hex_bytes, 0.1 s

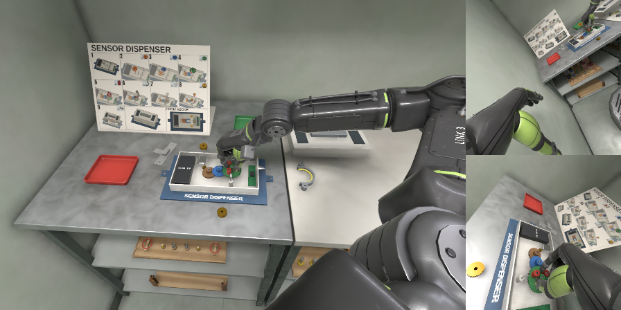R -6 480 434, -2 100 0, -87 -1 49, 5, tips 15 32 125, 16 61 125, 6 44 74, -10 40 66, -22 39 60. L -480 265 -124, 0 100 0, 7 0 -100, 96, tips 15 12 123, 21 -106 124, 4 -106 125, -13 -107 122, -28 -104 102. Base. Head -36 45. Camera 1340, 0 71 71, 100 0 0

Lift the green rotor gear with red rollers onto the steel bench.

801800826800800800F0A800800800800800800800800800800800800800800800800800800800800800000800800800800800800800800800800800800800800800800800800800800
